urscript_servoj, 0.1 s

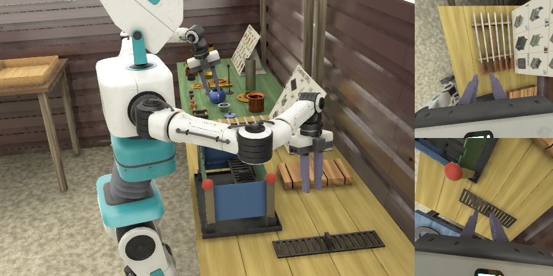R joints 86 52 -86 91 -99 100 -62, 490 -350 178, -5 -19 -98, 98 17 -8, 34. L joints 136 77 -122 124 -85 85 124, 406 341 273, 24 0 -97, 95 -20 24, 34. Torso joints 393. Base. Camera -123 -1408 920, 24 87 -43, 95 -29 -6
servoj([1.5056, 0.9056, -1.4998, 1.5884, -1.7331, 1.7517, -1.0808]) # right
rq_move(188) # right
servoj([2.3702, 1.3371, -2.1369, 2.1677, -1.4846, 1.4830, 2.1614]) # left
rq_move(188) # left
set_torso([0.393])
set_base([0.000, 0.000, 0.0000])

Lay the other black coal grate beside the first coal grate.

servoj([1.4319, 0.9018, -1.5280, 1.4705, -1.8179, 1.6627, -0.9478]) # right
servoj([2.3700, 1.3361, -2.1370, 2.1670, -1.4843, 1.4832, 2.1614]) # left
